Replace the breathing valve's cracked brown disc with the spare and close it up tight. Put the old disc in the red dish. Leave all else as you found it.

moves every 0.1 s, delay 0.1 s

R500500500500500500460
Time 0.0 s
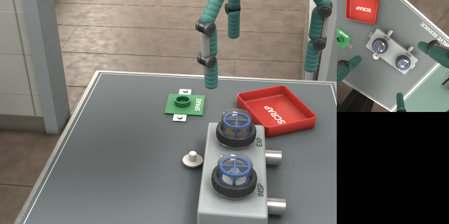C532 R525572397504600507595499470128e466481393

R500499504500506501460
R499498511499514502460
R499497519498523502460
R498497523498531503460
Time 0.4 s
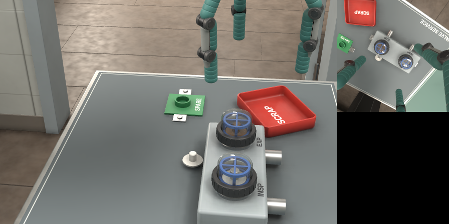C532 R525572399503600506590500457109e467481395

R497497523498535503467
R498499522497536503500
R499501518497531502500
R499503512498522501500
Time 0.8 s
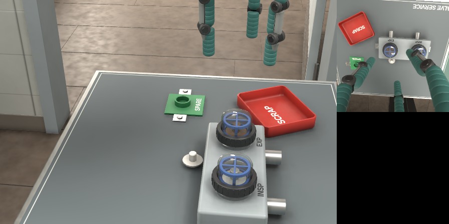C532 R524571409501600501558501418074e467482403

R499502506499512501500
R500501501500505500500
R500500500500501500500
hold
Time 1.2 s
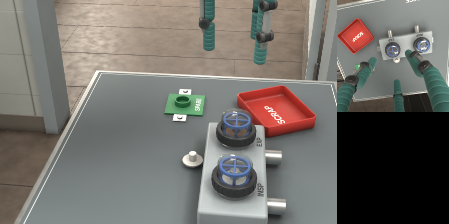C532 R524571411500600500543500410072e467482407

R500500501
R500503501
R500509500e500508499
R500516500e500517499
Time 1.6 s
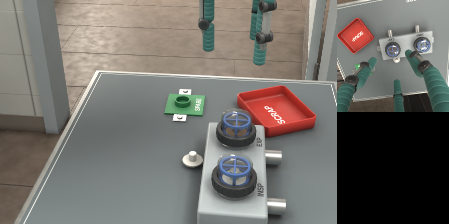C532 R524572412500600500544500410072e467483407

R500523500e500522500
R501526500e501522500
R500524500e501521500
R500521500e500520500
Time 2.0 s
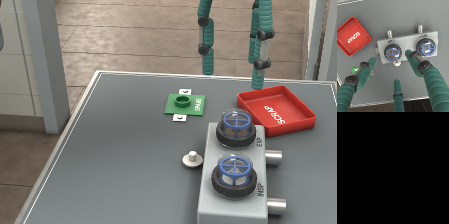C532 R524582412500600500544500410072e467491407

R500519500e499520500
R500520500e499520500
R500520500e499520500
R500515500e499520500
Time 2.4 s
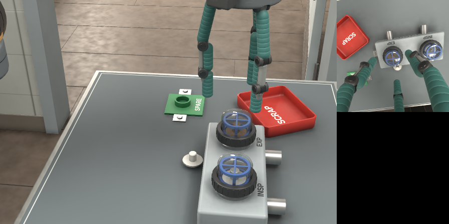C532 R524591412500600500544500410072e467500407

R500507500e498514500
hold
hold
hold
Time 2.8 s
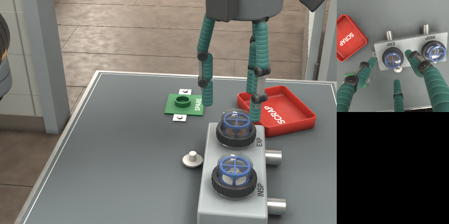C532 R524594412500600500544500410072e467505407

hold
R500509500500503500500
R500517500500507500500
R500523500500510500500
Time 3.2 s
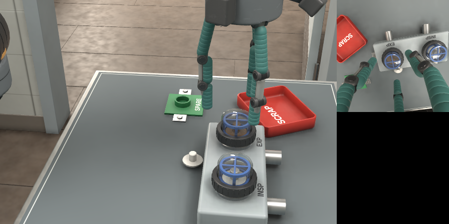C532 R524596411500600500541500409072e467505407

R500526500500510500500
R500522500500507500500
R501513501500503499477
R500506500
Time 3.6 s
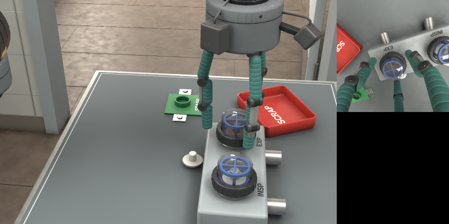C532 R524606412500600500530500405072e470508408

R500502500
R500501500
hold
hold
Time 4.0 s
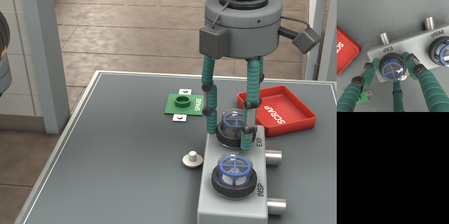C532 R524607411500600500530500404058e471508408

hold
hold
R500501500500492500500
R500501500500482500500
R500500500500466500500
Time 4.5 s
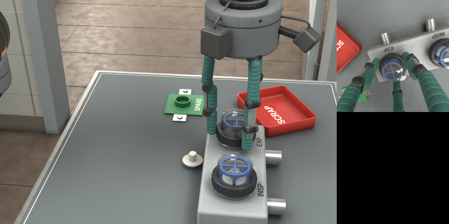C532 R524607411500600500537500407057e471508408

R500500500500453500500
R500500500500447500500
R499500500500447500500
R499500500500447500500
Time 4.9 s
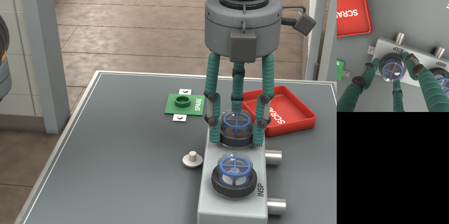C532 R524607411500600500591500459057e471507406

R499500500500446501500
R499500500500446500500
R499500500500447500500
R499500500499447500500
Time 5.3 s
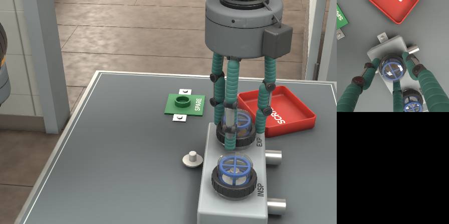C532 R524607411500600500596500527057e471507404

R499500500499448500500
R499500500499447500500
R499500500499447500500
R499500500499447500500
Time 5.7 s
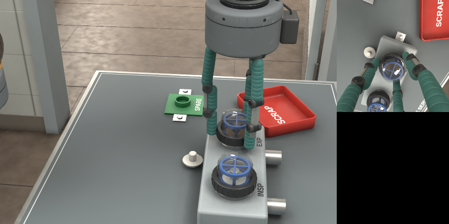C532 R524607412500600500549500587057e471507402

R499500500499447500500
R499500500499447500500
R500500500499447500500
R500500500500447500500
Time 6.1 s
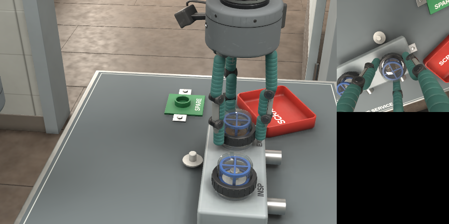C532 R524606412500600500472500596057e472508400

R500500500500449500500
R500500500499460500500
R500501500500473499510
R500501500500486499508
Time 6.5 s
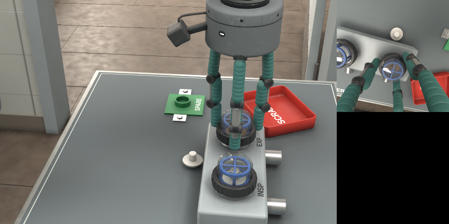C532 R524606412500600500420500559057e472508398

hold
hold
R500500500500504500500
R500499499500520500500
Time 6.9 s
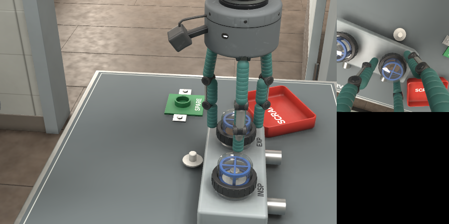C532 R524607412500600500416500554065e472508398

R500499500500537501500
R500500500500549501500
R500501500500554500500
R500500500500556500500
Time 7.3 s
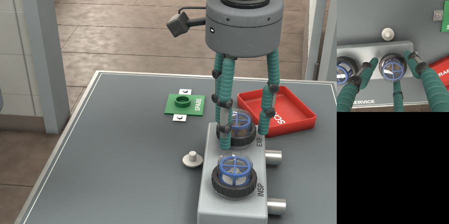C532 R524607411500600500467500594066e472508399

R500499500500556500500
R500500500500556500500
R500500500500556500500
R500500500500556500500
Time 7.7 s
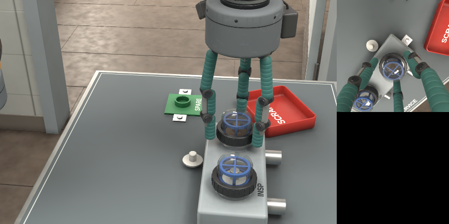C532 R524607411500600500538500592065e472508401

R500500500499556500500
R500500500499556500500
R500500501500556500500
R500500500500556500500
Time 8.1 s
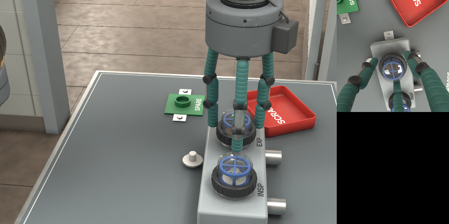C532 R524606411500600500594500534065e471507403

R500500500500555500500
R500500500500555500500
R500500500500556500500
R500500500499557500500
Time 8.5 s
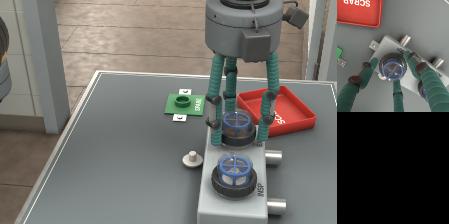C532 R524606411500600501589500454065e471507406

R500500500499554500500
R500500500500544500500
R500500500500532500483
R500500500500517500500
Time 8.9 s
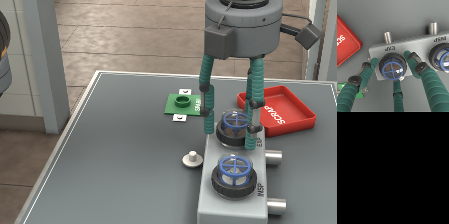C532 R524606412500600500536500407065e470508408

R500501500500506500500
hold
hold
hold
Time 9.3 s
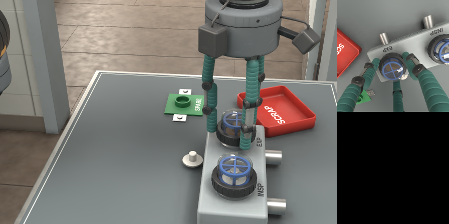C532 R524606411500600500526500404057e470508409

hold
R500500500500482500500
R500500500500464500500
R500500500500453500500
R500500500500447500500
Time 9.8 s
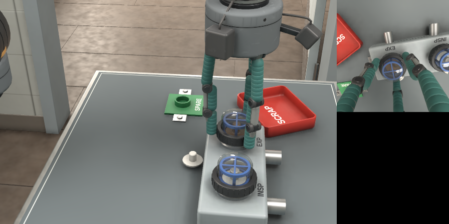C532 R524606411500600500557500418057e471508407

R500500500500444500500
R500500500500444500500
R500500500500444500500
R500500500500444500500
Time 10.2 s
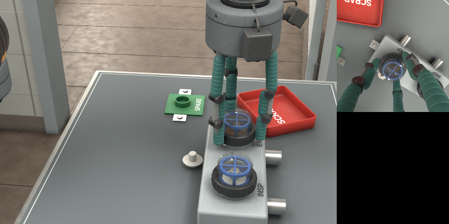C532 R524606411500600500597501476057e471507405

R500500500500444499500
R499500500500444499500
R499500500500444500500
R499500500500443500500
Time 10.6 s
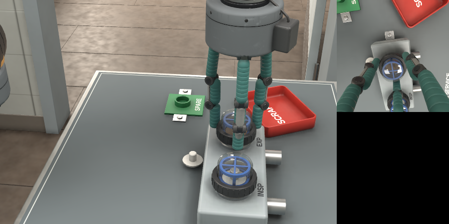C532 R524606411500600500577500564057e471507402

R499500500500444500500
R499500500500444500500
R499500500500444500500
R499500500500445500500
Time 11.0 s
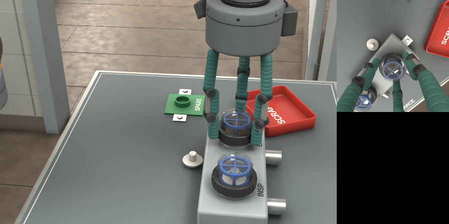C532 R524606411500600500515500599057e472508401

R499500500500444500500
R499500500500445500500
R499500500500455500500
R499500500500468500510
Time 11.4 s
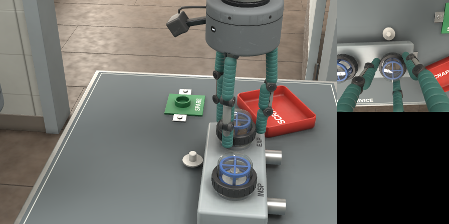C532 R524606412500600500437500578057e472508399

R499500500500483500508
hold
hold
R501500500500503499500
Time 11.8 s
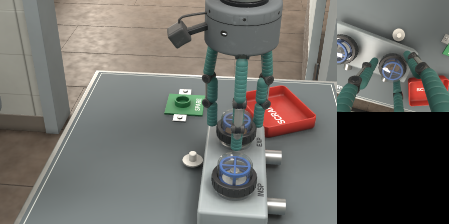C532 R524606412500600500417500556065e472508398

R501500500500519500500
R500500500500537500500
R500500500500548500500
R500500500500553500500
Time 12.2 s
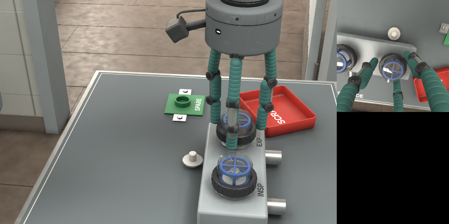C532 R524606412500600500436500576065e472508399

R500500499500556500500
R500500500500556500500
R500500500500556500500
R500500500500556500500
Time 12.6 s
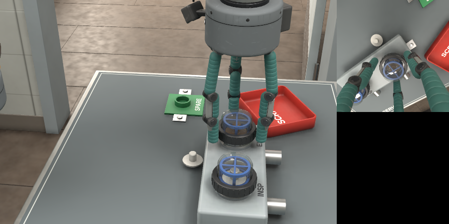C532 R524606411500600500510500599065e472508401

R500500500500556500500
R500500500500556500500
R500500500500557500500
R500500501499555500500
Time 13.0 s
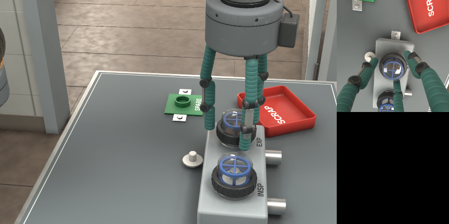C532 R524606411500600500581500559065e471507403

R500500500499556500500
R500500500500556500500e499500502
R500500500500556500500
R500500500500556500500
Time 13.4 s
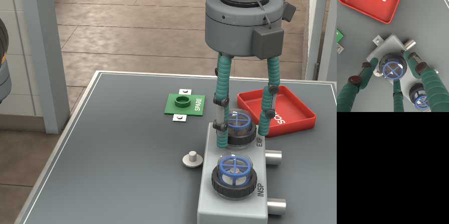C532 R524606412500600500598500480065e471507405

R500500501500556500500
R500500501500554500500
R500500499500544500500
R500500499500532500483
